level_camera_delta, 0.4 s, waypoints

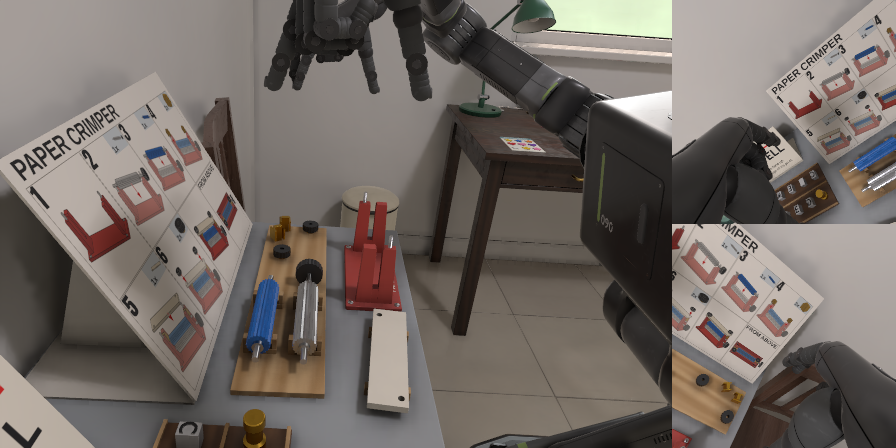R 9 152 782, 0 100 0, -100 0 1, 96, tips 15 -12 123, 24 105 124, 6 106 125, -10 40 66, -22 39 60. L 14 75 403, 0 100 0, 100 0 -1, 72, tips 15 12 123, 16 -105 124, 6 -44 75, -10 -40 68, -21 -39 62. Base. Camera 423, 3 45 89, 100 -7 0

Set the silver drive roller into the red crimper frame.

R498524463500500500482t500514501i500485501m500487500r499500500l501500500 L499500500500500500482t500485501i500514501m500500499r500500498l500499498 B500500500
